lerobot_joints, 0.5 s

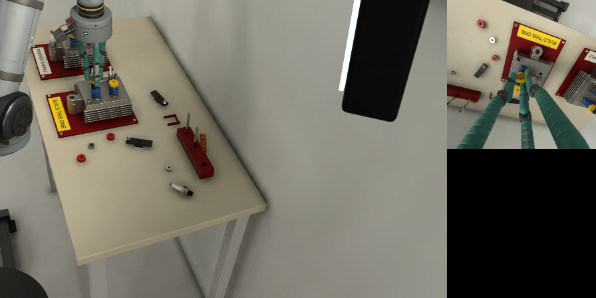R joints 22 -70 27 98 -17 64 -29, 459 219 997, 1 1 -100, -86 51 0, 24. Torso joints 782. Base. Camera 224 -830 1808, 40 59 -70, 89 -42 15
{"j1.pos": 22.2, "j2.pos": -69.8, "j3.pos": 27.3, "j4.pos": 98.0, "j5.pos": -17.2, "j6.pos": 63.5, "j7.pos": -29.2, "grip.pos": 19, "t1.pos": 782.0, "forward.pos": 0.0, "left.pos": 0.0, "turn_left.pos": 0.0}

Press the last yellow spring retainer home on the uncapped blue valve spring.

{"j1.pos": 22.0, "j2.pos": -70.0, "j3.pos": 28.1, "j4.pos": 97.8, "j5.pos": -16.7, "j6.pos": 62.4, "j7.pos": -28.6, "grip.pos": 13, "t1.pos": 782.0, "forward.pos": 0.0, "left.pos": -0.1, "turn_left.pos": 0.0}
